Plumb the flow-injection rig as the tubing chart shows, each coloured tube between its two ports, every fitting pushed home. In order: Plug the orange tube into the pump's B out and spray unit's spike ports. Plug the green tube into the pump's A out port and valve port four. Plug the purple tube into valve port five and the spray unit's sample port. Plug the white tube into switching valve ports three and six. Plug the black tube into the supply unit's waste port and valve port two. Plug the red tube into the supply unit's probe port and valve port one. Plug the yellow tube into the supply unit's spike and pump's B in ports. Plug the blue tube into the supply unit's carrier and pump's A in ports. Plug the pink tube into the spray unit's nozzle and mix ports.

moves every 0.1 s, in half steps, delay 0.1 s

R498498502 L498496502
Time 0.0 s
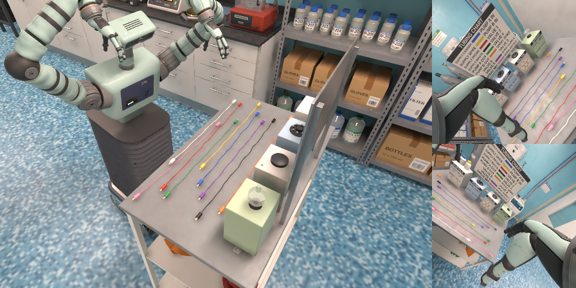C544 R414609473500600500575500434081t513490603i518589604m503590605e350608448 L498624509500600500425500566081t513510603i518411604m503410605e500619586

R496490504 L496488504e492486506
R494474506e490476508 L494474506e479464517
R492462508498500498500e482462513 L494462506498500498500e477448519
R494464504e482460511 L494462504e482452513
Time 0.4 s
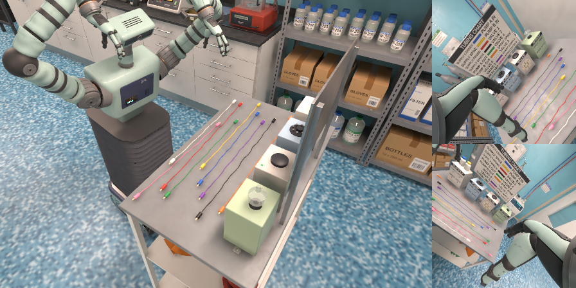C544 R413605473500600500575500434081t513490603i518589604m503590605e349605449 L498620510500600500425500566081t513510603i518411604m503410605e497615588

R500478498500500500500e488472506 L500478500500500500500e490468506
R506494494e498490500 L506498496e498490500
L506504494
hold
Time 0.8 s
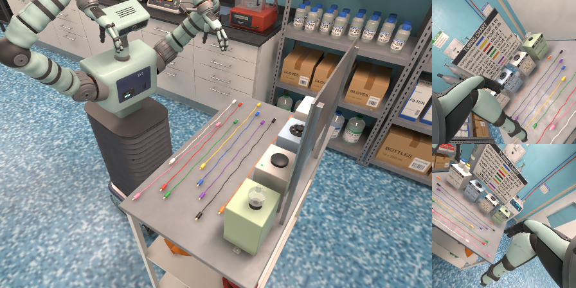C544 R413602473500600500575500434081t513490603i518589604m503590605e346599451 L498617510500600500425500566081t513510603i518411604m503410605e494607590

R498496502500500500500 L498494502500500500500
L494494506
B501499500
B505493502
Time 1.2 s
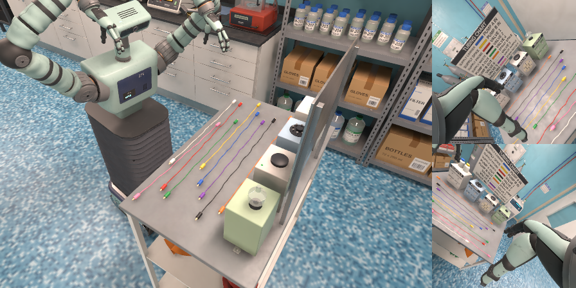C544 R414602473500600500575500434081t513490603i518589604m503590605e346599451 L498617509500600500425500566081t513510603i518411604m503410605e494607590

B510483505
B517474508
B523466511
B527458513
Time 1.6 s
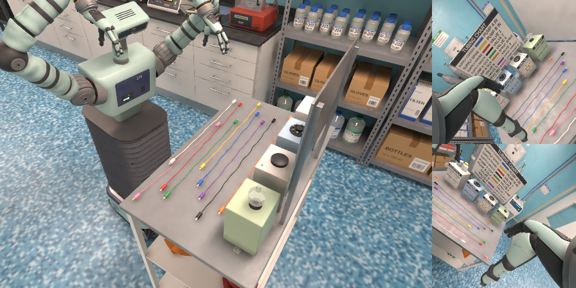C544 R414602464500600500576500436081t513490603i518589604m503590605e346599442 L498617502500600500424500564081t513510603i518411604m503410605e493607583

B531453515
B534449516
B535447517
B535447517
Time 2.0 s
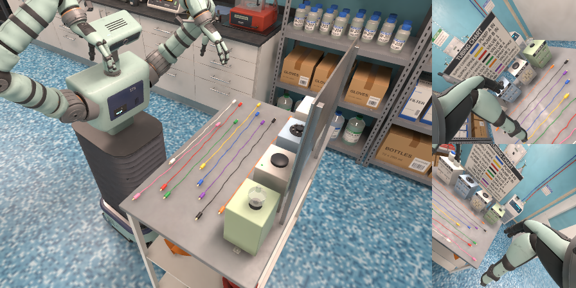C544 R415602439500600500579500439081t513490603i518589604m503590605e348599416 L497617481500600500421500561081t513510603i518411604m503410605e488607564

B534449516
B532452515
B529457513
B524463511
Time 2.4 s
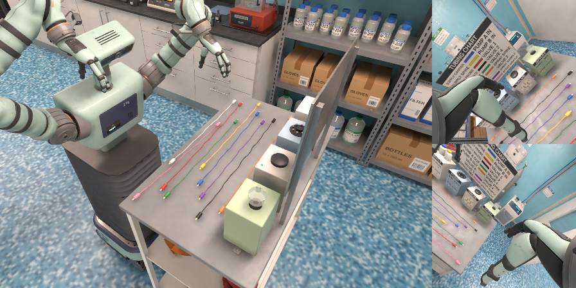C544 R417602413500600500582500443081t513490603i518589604m503590605e352599388 L497617459500600500418500557081t513510603i518411604m503410605e484607542

B518471509
B513481506
B507491503
hold
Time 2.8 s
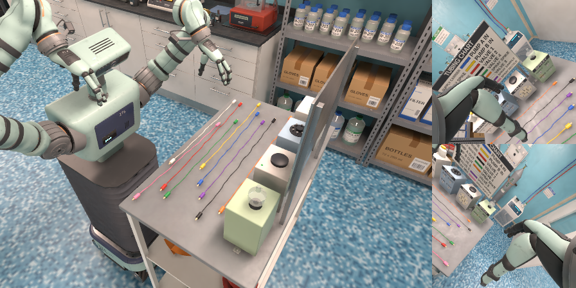C544 R418602400500600500584500445081t513490603i518589604m503590605e355599372 L497617448500600500416500555081t513510603i518411604m503410605e482607530

hold
hold
hold
hold
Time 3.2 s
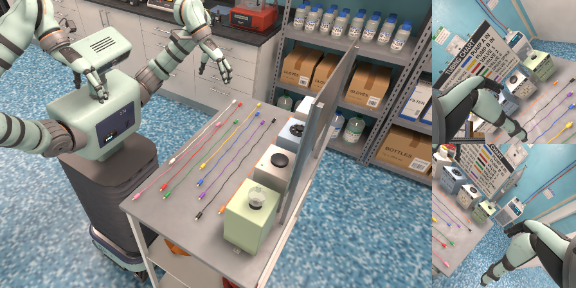C544 R418602402500600500584500445081t513490603i518589604m503590605e355599370 L497617450500600500416500555081t513510603i518411604m503410605e482607529

hold
hold
hold
hold
